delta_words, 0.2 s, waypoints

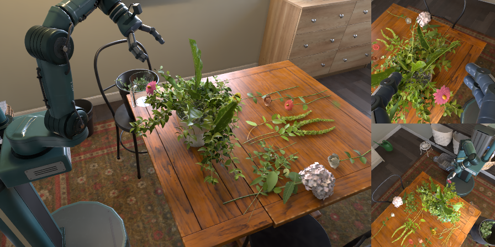R -106 386 796, 68 67 -29, -50 14 -85, 84, tips 0 -50 122, 10 49 123, -10 48 123. Camera 858, 0 66 75, 100 0 0

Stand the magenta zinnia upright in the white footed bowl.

done
